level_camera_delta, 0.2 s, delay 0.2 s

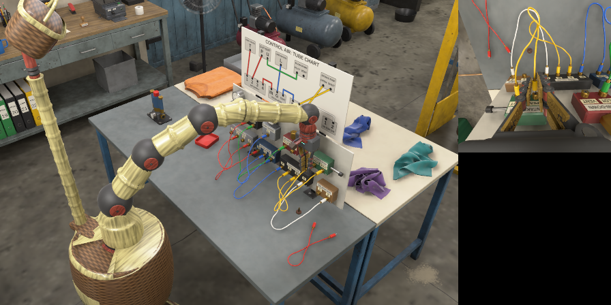R 308 1167 1393, 8 99 6, -63 0 78, 11. Base. Camera 1394, -1 61 79, 100 2 0

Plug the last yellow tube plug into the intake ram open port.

R508499507500500500489
